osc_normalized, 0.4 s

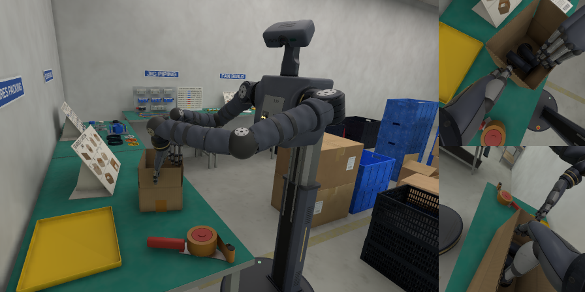R 417 -284 197, 0 0 -100, 34 94 0, 96, tips 15 -13 122, 21 103 125, 4 105 125, -13 107 121, -28 104 102. L 488 -92 227, -72 8 -69, -55 55 63, 30, tips 56 -103 74, 27 -143 97, 4 -153 102, -17 -144 98, -40 -122 85. Base. Camera 773 795 625, -45 -84 -30, -89 45 5

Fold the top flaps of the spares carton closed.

[0.067, -0.022, 0.030, 0.000, 0.000, 0.000, -0.84, -0.001, 0.050, 0.015, -0.001, -0.037, 0.009, 0.000, -0.011, 0.002, 0.000, 0.000, 0.000, 0.000, 0.000, 0.000, -0.043, -0.116, 0.000, 0.000, 0.000, 0.000, 0.38, 0.000, 0.003, -0.008, 0.000, 0.000, 0.000, 0.000, 0.000, 0.000, 0.000, 0.000, 0.000, 0.000, 0.000, 0.000, 0.002, 0.000, 0.000]
